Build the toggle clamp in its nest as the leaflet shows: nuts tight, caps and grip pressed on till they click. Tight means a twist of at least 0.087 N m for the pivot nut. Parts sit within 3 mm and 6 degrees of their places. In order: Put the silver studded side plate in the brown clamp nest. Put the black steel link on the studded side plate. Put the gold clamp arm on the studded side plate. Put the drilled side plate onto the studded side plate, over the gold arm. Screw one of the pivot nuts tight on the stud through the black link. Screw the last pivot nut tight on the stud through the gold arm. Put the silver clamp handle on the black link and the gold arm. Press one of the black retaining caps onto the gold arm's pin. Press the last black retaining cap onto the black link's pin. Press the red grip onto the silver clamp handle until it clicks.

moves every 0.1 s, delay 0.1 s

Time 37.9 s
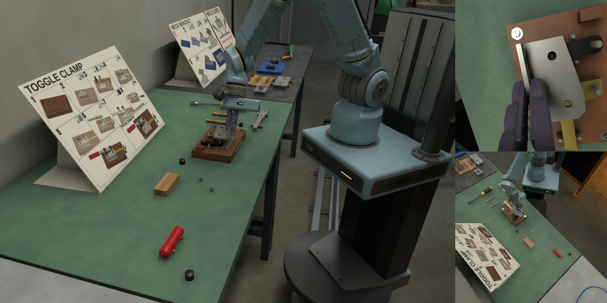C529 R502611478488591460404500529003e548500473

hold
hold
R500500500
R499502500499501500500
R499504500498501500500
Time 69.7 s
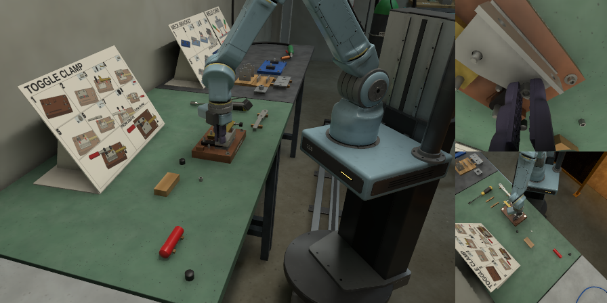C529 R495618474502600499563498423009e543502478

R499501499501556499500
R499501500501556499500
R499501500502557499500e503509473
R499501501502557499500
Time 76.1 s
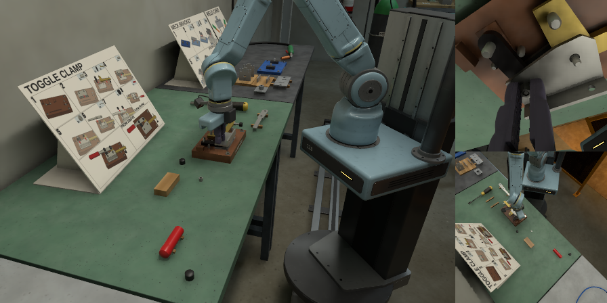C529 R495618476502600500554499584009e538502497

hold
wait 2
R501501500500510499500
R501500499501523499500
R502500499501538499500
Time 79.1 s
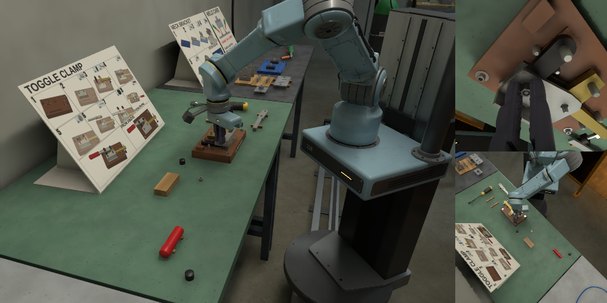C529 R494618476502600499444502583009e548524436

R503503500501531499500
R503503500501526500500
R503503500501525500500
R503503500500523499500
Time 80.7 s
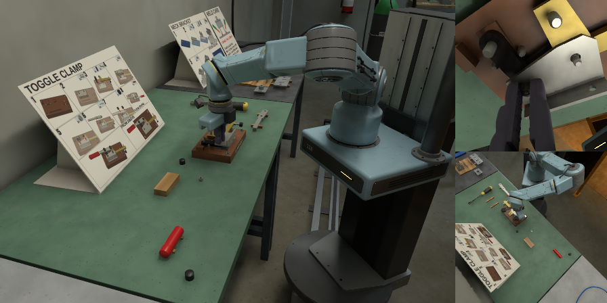C529 R495618476501600499554500584009e549542423

R502502499500511499500
R502502499500511499500
R502502499500510499500
R502502499500510499500
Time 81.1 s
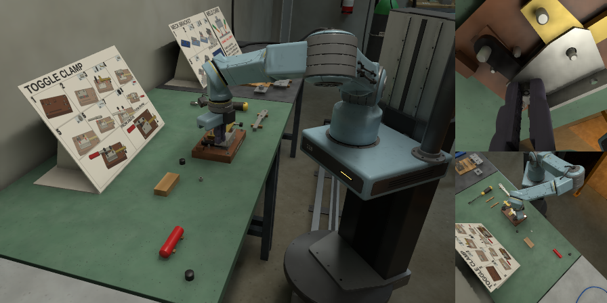C529 R495618476501600499566500575009e549544421

hold
R502502499500502499500
hold
hold
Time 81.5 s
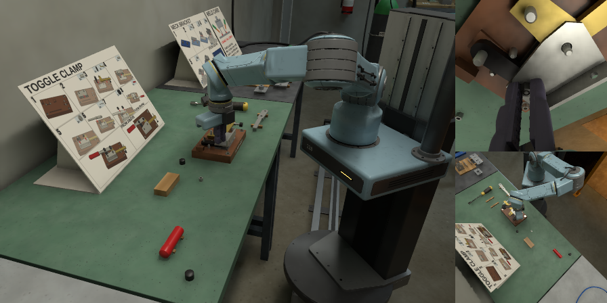C529 R495618476501600499573500568009e549546421

R500500500500500500500
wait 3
R500500500500499500514
R500500500500500500509
hold
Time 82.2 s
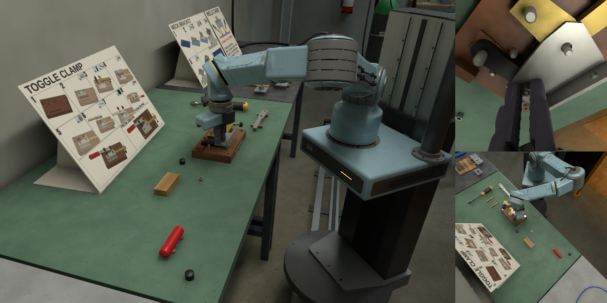C529 R495618476501600499573500568013e550546420

hold
R501500500500496499500
R503500502500488498500
R503501504500478499500
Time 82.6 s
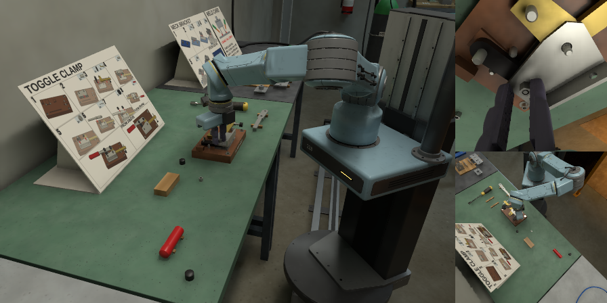C529 R496618476502600499570499571018e549546421

R501501504499467500500
R498501502499458500500
R497501500499453500500
R496501500499451500500
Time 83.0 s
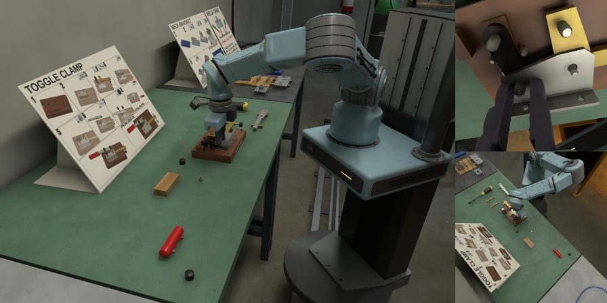C529 R495618477502600500525500597018e549538425

R497501500499451499500
R497501499499451499500
R496501497498452500500
R496501497498452500500
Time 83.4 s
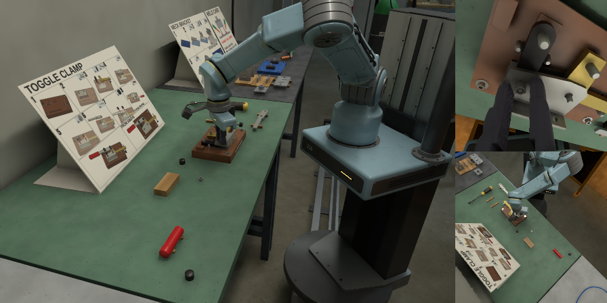C529 R494618477502600500453501588018e548527434

R496501497499453500500
R497501497499458500500
R500502496499468499500
R503502497500480499482
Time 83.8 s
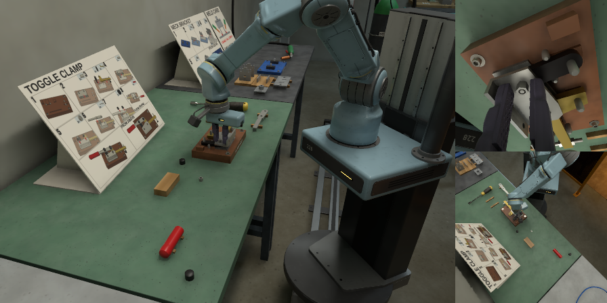C529 R493618476502600499409502541018e547518443

R503502497500491500500
hold
R501502499
hold
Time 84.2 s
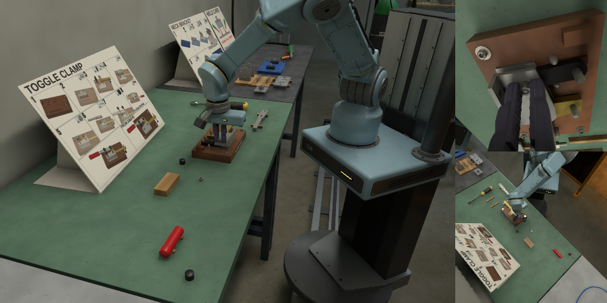C529 R494618475502600500404502529009e547516445

hold
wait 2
R501502499500506499500
R502501499500511499500
R502501499500513499500e500507491
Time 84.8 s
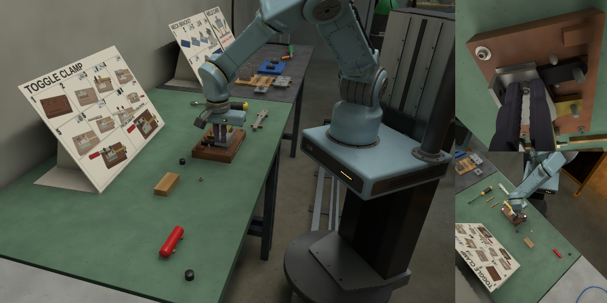C529 R494618475502600500405501531009e547516445

R502501500500513499500
R502501499500509499500
hold
hold
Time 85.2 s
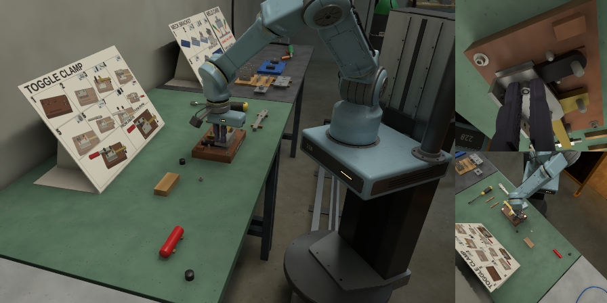C529 R494618476501600500410501544009e548518442

R500500500500500500500
hold
hold
hold
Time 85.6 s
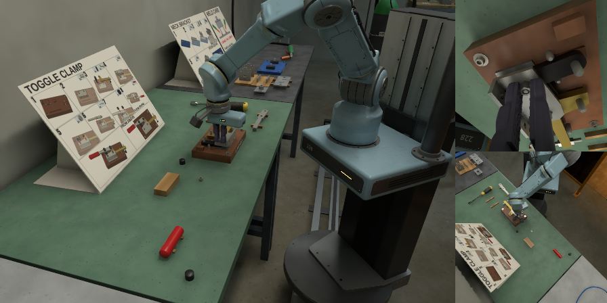C529 R494618476501600500410501544009e548518442

R500500500500501500514
R500500500500501500507
hold
hold
hold
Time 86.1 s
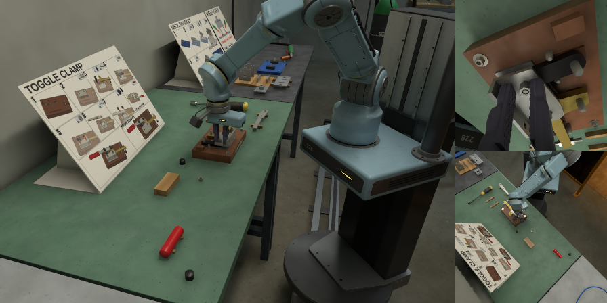C529 R494618476501600500411501545016e548518442

hold
R500499500499501499500
R500497500
R500491500
R500485499500498500500
R499483493500484499500
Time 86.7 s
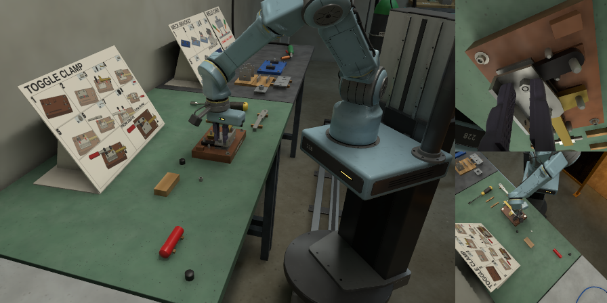C529 R494616476502600500411502546016e548517443

R497483486500469499500
R495488483500460500500
R495494482500456500505
R495498482500454500500
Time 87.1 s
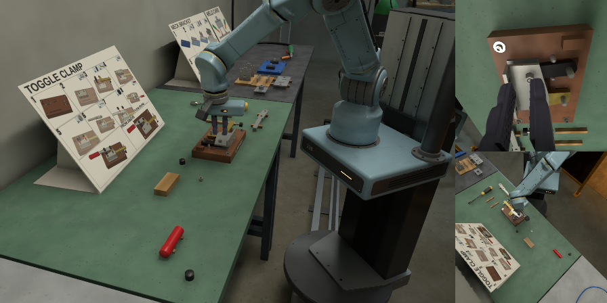C529 R492610470502600501400502499016e552510448

R495498483500454500500
R496499484500455500497
R496500485500455500500
R496500485500455500500
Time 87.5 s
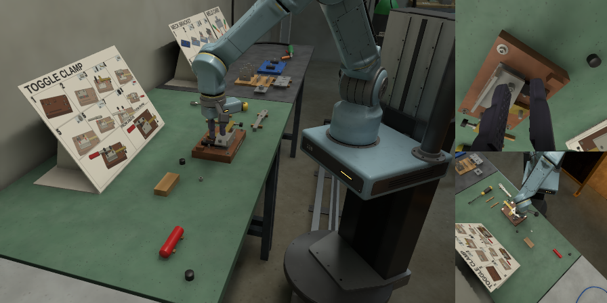C529 R491609463501600502418502442021e552507453

R496500486499454500500e497496510
R496500486499455499500
R496500486500455500500
R496500486500455500500
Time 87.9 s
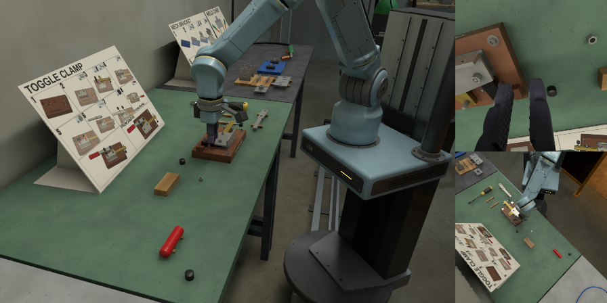C529 R489609457500600502474502403018e550505457

R497500485500454500503
R497501485500455499500
R497501485500454499500
R496503485499454499500
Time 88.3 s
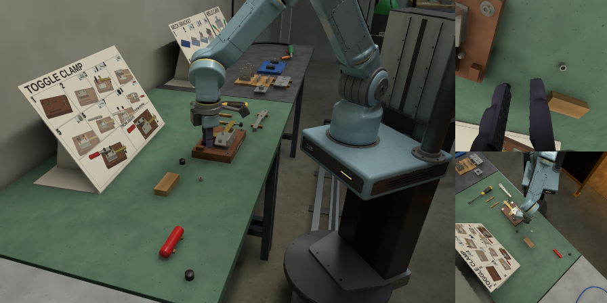C529 R488609451499600501541502409021e548504462

R496504484499455500500
R496506484500455500500
R496508484500456500500
R497512487500462499500
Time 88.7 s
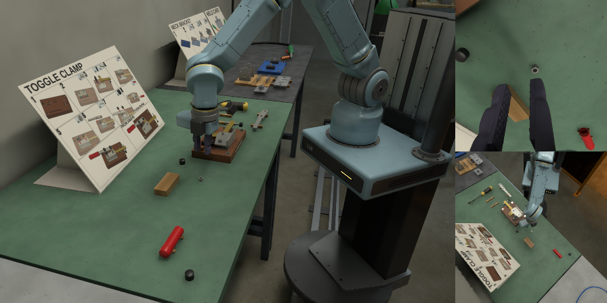C529 R486611443499600501593501464021e542507466

R498513490500469499500
R499512495500478500500e492507499
R499508498499487500500
R500504499
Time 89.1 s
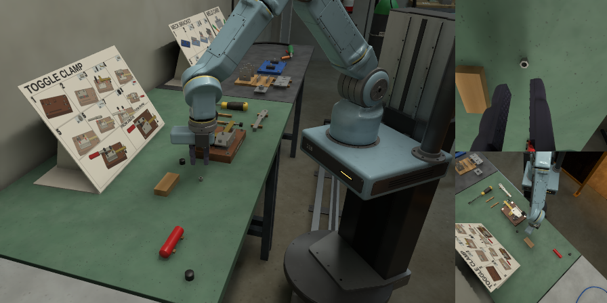C529 R485616439500600501600500503021e538510466

R500501500500499500500
hold
hold
R500504501500498500500
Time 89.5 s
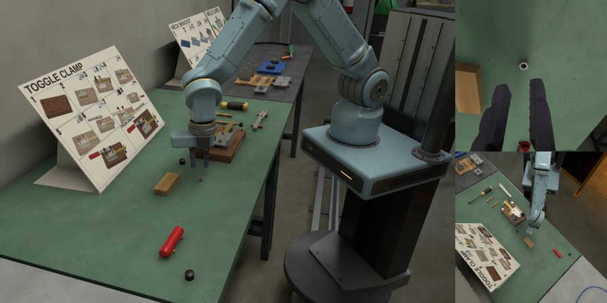C529 R485617439500600500600500508021e537510466

R500509501500495500500
R499515500500492500500
R499519500500489500500
R499520500500491500500
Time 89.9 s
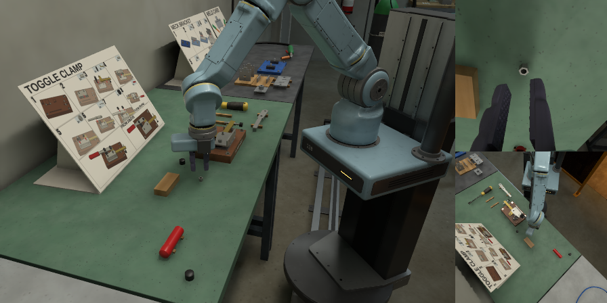C529 R485620439500600500599500515021e535512467

R499517500500495500500
R498510500
R498504500
R499501500
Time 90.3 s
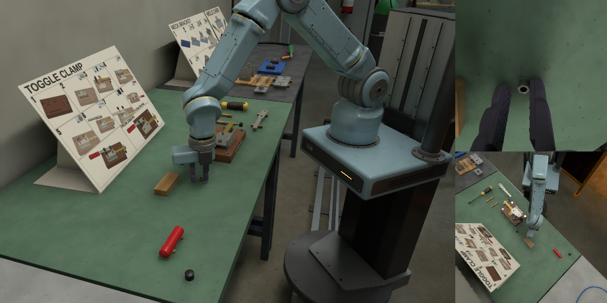C529 R484627439500600500597500524021e532516466

hold
R500500500500500500479
R500500500
hold
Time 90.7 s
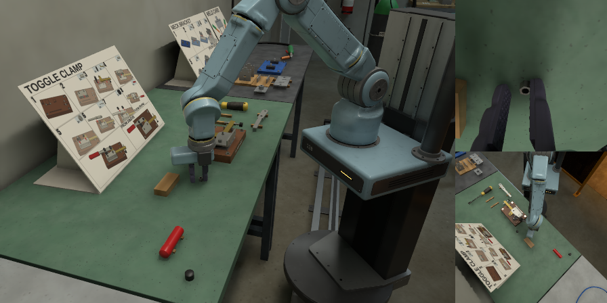C529 R484628439500600500597500524018e531516466

hold
hold
hold
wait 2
R500493500
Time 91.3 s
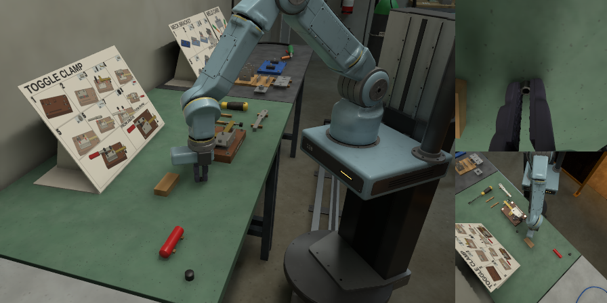C529 R484628439500600500597500524009e531516466

R500485501
R501472505500495500500
R503464511500489500500
R507467524500483500500
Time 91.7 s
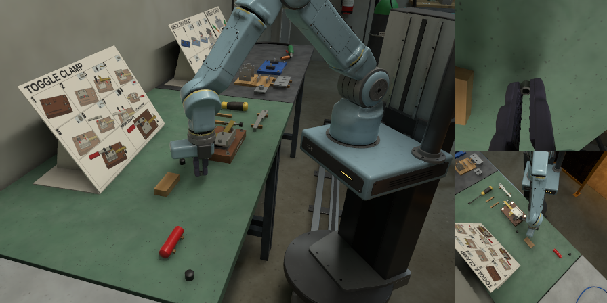C529 R484621440500600501596500526009e534513468

R510478536500479499500
R512489543500476499500
R513495545500474499500
R512499545500473500500
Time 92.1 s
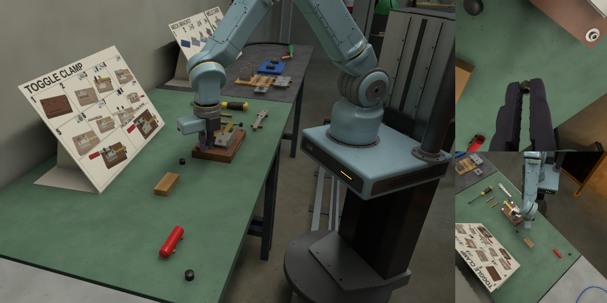C529 R488611454500600500584500554009e540503481

R512500545500474500500
R513500546500475500500
R513501545500477500500
R511503540500482499500
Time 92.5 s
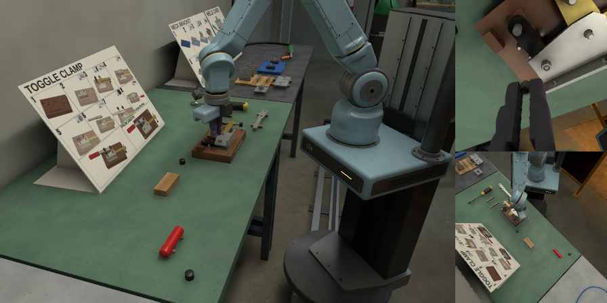C529 R493611474499600500557500582009e543499495

R509505532500487499500e504498517
R505506521500492500500
R503506510500496500500
R501504504
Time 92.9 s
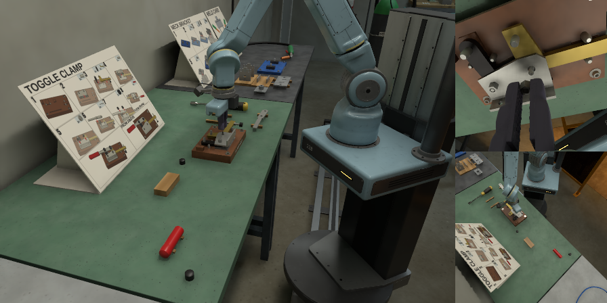C529 R497612488500600500538500593009e545498504

hold
hold
R500500500
R500501500
R499502500
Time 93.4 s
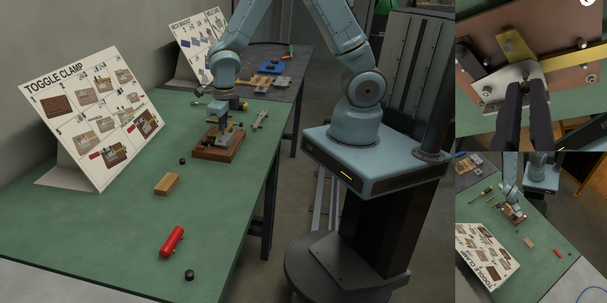C529 R497613489500600500537500593009e544498504

R499504500
R499504499
R500504499
R500504500
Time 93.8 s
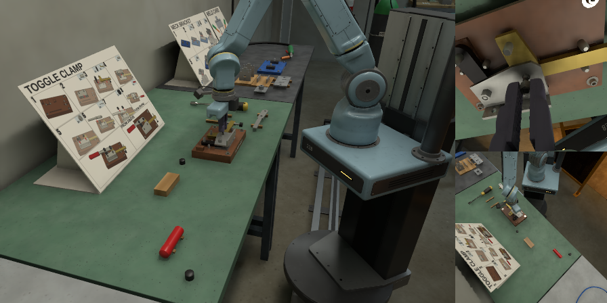C529 R497615489500600500537500593009e543499504

R500503501
R500503500
R500503500
R500503500
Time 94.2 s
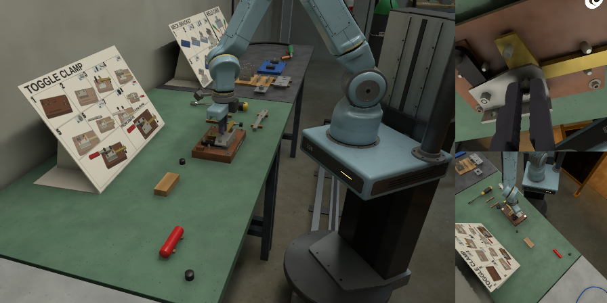C529 R497616489500600500537500593009e542499504

R500502500
R500502500
hold
hold
R500502500500510499500
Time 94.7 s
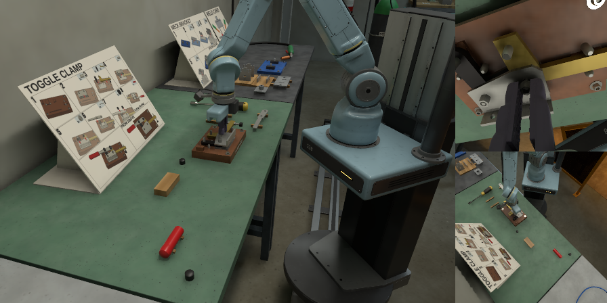C529 R497617489500600500537500593009e541500504

R501502500500522499500
R501502500500535500500
R502502499500547500500
R502502499501554500500
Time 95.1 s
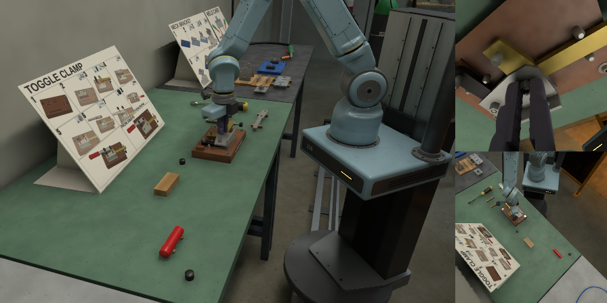C529 R497617488500600499570500572009e542499502

R502502499501557500500
R502502499501556500500
R502502499501556499500
R502502499500557499500e501502475
